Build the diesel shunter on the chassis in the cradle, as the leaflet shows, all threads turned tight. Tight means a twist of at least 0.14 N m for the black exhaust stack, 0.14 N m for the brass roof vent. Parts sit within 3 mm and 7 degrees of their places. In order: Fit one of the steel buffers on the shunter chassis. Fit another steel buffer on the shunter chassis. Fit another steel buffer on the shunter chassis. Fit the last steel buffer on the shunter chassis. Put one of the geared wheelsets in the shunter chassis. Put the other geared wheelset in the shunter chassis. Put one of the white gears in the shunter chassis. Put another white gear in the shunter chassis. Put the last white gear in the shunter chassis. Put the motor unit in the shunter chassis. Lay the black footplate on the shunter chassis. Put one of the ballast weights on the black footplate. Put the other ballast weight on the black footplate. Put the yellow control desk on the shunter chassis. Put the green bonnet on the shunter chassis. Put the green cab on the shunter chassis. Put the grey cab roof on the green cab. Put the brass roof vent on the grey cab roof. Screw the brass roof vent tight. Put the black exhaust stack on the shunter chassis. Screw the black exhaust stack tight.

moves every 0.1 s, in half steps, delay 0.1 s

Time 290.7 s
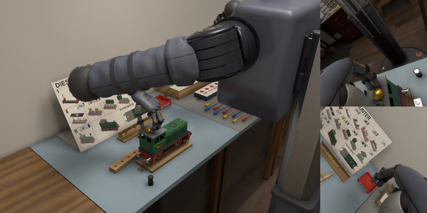C528 R546610567500600500407500537078t515500624i524593626m507593626r490540566l479539559e650558559 L490651490501600498403502525028t515475624i524432625m506431625r490460563l478460556e454582427

L502498498502394498500r500500502l500500502
L504498496502400498500r500500502
L504498496502408498500
L504500498502418500500l501500501e495486435
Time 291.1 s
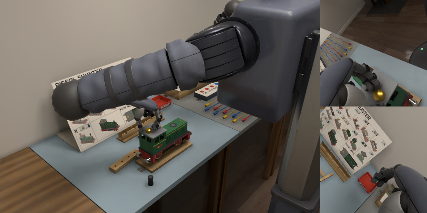C528 R546610567500600500407500537078t515500624i524593626m507593626r490540566l479539559e650558559 L490650489502600501413502451028t515475624i524432625m506431625r490460565l478460558e451582406

L502502500500426502500t500497500i500503500m500504500l501501501
L502502500500440500500t500496500i500504500m500505500
L502506500500454500500t500496500m500505500
L500508498498470502500t500496500i500504500m500505500
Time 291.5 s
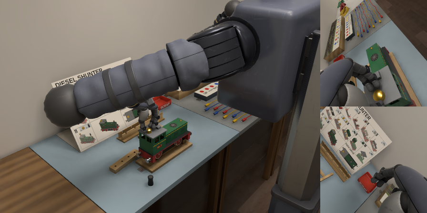C528 R547610567500600500407500537078t515500624i524593626m507593626r490540566l479539559e650558559 L491651490501600501444502417021t515472624i524435625m506436625r490460566l479461559e451580398

L498506498498482502500t500501500i500504500m500505500
L498502500i500504500m500505500
Lt500501500i500499500m500501499
L500502498500504500500t501494499i500501499m500502498
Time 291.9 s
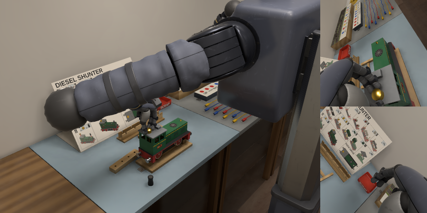C528 R547610567500600500407500537078t515500624i524593626m507593626r490540566l479539559e650558560 L490652490500600501451501413019t515472624i524438625m506439626r490460566l479461559e451581397

L500500498500508500500t501489498i499503499m500504498r500500497l500500498
L500498500500520500500t501487497i499505499m500506498l501500497
L502498500500536498500t500493498i499503499m500504498r500500497
L502496500502552498500i500504499m500504498r500500497l501499497
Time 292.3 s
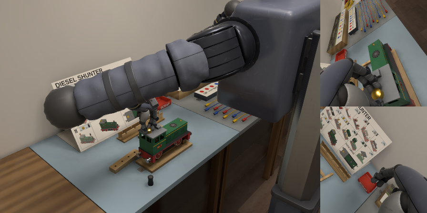C528 R546610567500600500407500537078t515500624i524593626m507593626r490540566l479539559e650558560 L490652489501600501438501422015t515469624i523438625m506440625r490460563l479461557e451580400

L504494502502568498500r500500497
L502494502502580498500r500500497l500500498
L502494500502586498500t500492498r500500497l500500498
L500496500500594500500t500490498i499504499m500504499l500500498e507502581
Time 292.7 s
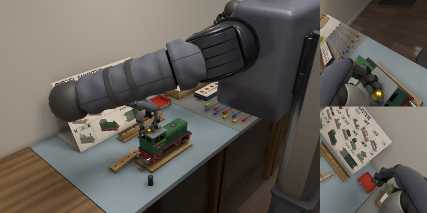C528 R546610567500600500407500537078t515500624i524593626m507593626r490540566l479539559e650558560 L491652489502600501405503468015t515470624i524439625m506440625r490460560l479461554e451582411

L500498502500600502500t500489497m500505498r500499497l500499498
L500498502500602502500t500488497i499505499
L498498500500602502500i499507498m500507498l500499499e521488595
L498500500500602502500r499499499l500499499
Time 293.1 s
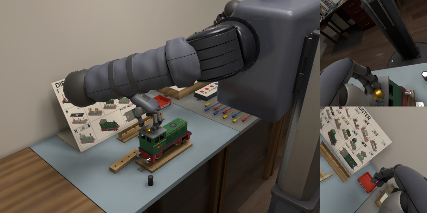C528 R546610567500600500407500537078t515500624i524593626m507593626r490540566l479539559e650558560 L490652490502600500410502543014t516468624i524438625m506440625r491459557l479460552e454581431

L498500500500602502500
L498500500500604502500t499490497m500506497r499499499l500499499e530484574
L498500500500604502500t500489497m500507497r500498499
L500500500502602502500
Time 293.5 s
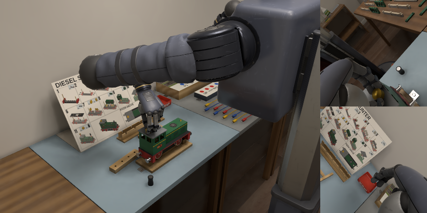C528 R547610567500600500407500537078t515500624i524593626m507593626r490540566l479539559e650558560 L490652490501600499467502594014t515469624i524439625m506440625r490458556l478458551e460578447

L500502500502598500500t500490497i499505498m500506497e518476540
L500502500502582500500t499492498m500505498
L500502500502560500500t499490497
L500502500502532500500t499492498i499505499
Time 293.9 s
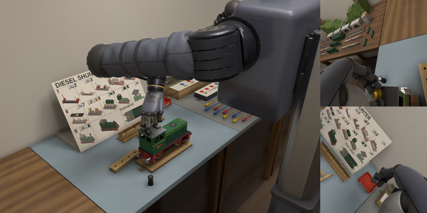C528 R547610567500600500407500537078t515500624i524593626m507593626r490540566l479539559e650558560 L491652490500600500528500596014t515469624i524439625m506440625r490457556l478458551e463574453

L500502500500510500500t500490497
Lt500489497i498506499m500506498
Lt500488496i498506498m500507497
Lt500491498i499505499m500505498
L500502502502494500500t500497499i500502499m500502499
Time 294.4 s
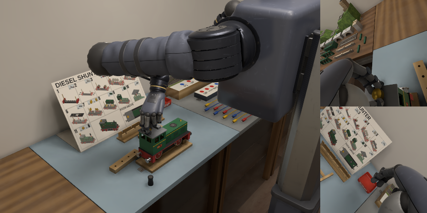C528 R547610567500600500407500537078t515500624i524593626m507593626r490540566l479539559e650558560 L491652489500600500533500595014t515469624i524439625m506440625r490457556l478458551e463573453

L500502502502484500500t500501500i501499500m500499500
L498498502500464500500t500502500i500498500m500498500
L498494502498440500500t500504500i500497500m500497500
L498494500498414500500t500505500i500496500m500497500e487514474
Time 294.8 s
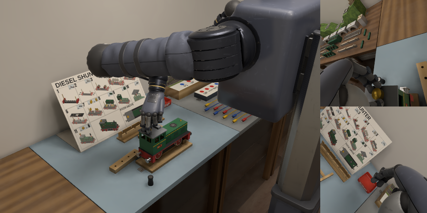C528 R547610567500600500407500537078t515500624i524593626m507593626r490540566l479539559e650558560 L491652490500600500513500599018t515470624i524436626m506437626r490457556l478458551e462575451

L498498500498396500500i500495500m500494499r500502504l500502504
L498498500500390500500l500501503
L498500498500390500500m500497500r500502507l501502506e471516434
L498498498500390498500r500500504l501501503
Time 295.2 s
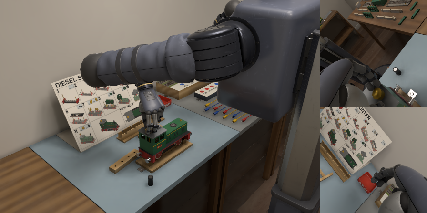C528 R547610567500600500407500537078t515500624i524593626m507593626r490540566l479539559e650558559 L490651490500600499439501579028t515475624i524431626m506431625r490459559l478460554e457579440

L498498498500388498500r500500504l500500502
L500498498500388498500r500500502l500500502e471506400
L502498498502390498500r500500502l500501502
L504498496502396498500r500500502l501501503
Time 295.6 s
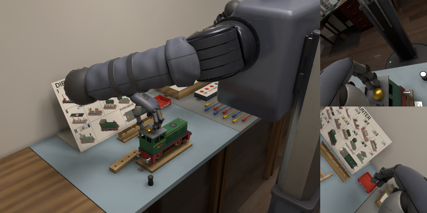C528 R546610567500600500407500537078t515500624i524593626m507593626r490540566l479539559e650558560 L490651490502600499400502506029t515475624i524431626m506431625r490459564l478461557e452581419

L506498497502402498500e490494408
L506498499502412500500r500501501
L504500498500424500500t500496500i499505500m500505500
L502504498500440500500i499506500
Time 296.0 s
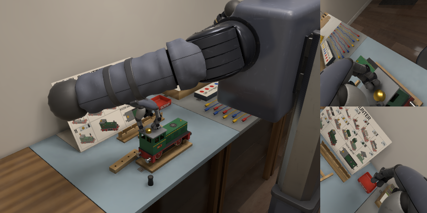C528 R547610567500600500407500537078t515500624i524593626m507593626r490540566l479539559e650558559 L491650490502600501420502439029t515475624i524431626m506431625r490459566l479461560e450579403

L500506500500456502500t500496500i500506500m500505500
L500508500498470502500t500496500i500506500m500505500
L500506500498482502500t500496500i500506500m500505500
L498504498t500501500i500506500m500506500
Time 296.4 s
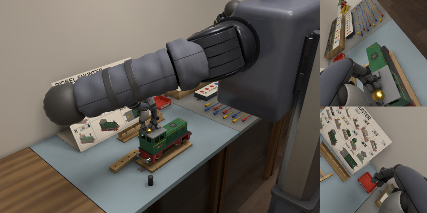C528 R547610567500600500407500537078t515500624i524593626m507593626r490540566l479539559e650558560 L491652489501600500442501418017t515471624i524439626m506438626r490460566l479461560e451580399

Lt501499499i500502499m500501499
L498502498500504500500t501491498i499506498m500504498r500500499l500499499
L498502498500508500500t502482495i498509496m499507496r500500497l500500497
L500498500500520500500t502478493i498512496m499510496l501500497
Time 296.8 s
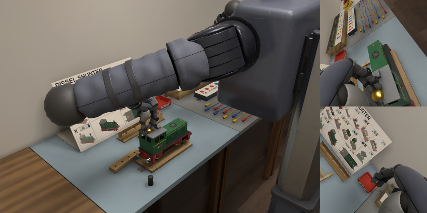C528 R547610567500600500407500537078t515500624i524593626m507593626r490540566l479539559e650558559 L491652489500600500442500418015t515470624i524440626m507440625r490460565l479461559e451580399

L502498500502536498500r500500497l501500497
L502496500502554498500i497513495r500500497l501499497
L502496502502568498500r500500497
L502496502502582498500m500510495r500500497l500500498e501504561
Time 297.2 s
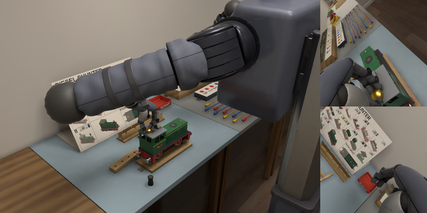C528 R546610567500600500407500537078t515500624i524593626m507593626r490540566l479539559e650558560 L491652489501600501419501441013t515469624i524440626m506440625r490460561l479460555e450580406

L500496502502592498500r500500497l500500498
L500496502500600500500
L498496502500604502500e517496599
L498498502500604502500m499509496r499499498l500499499
